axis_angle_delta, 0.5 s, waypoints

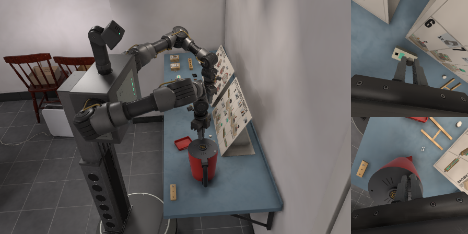R 462 64 204, -1 0 -100, 47 88 0, 8. L 459 503 123, 0 0 -100, 58 -82 0, 16. Base. Camera 623 -1080 1219, -19 77 -61, 98 19 -7

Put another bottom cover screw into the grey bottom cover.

right position: 0.0 0.1 -1.0; gripper: 0.7
left gripper: 0.9
base: 0.0 0.0 -0.1
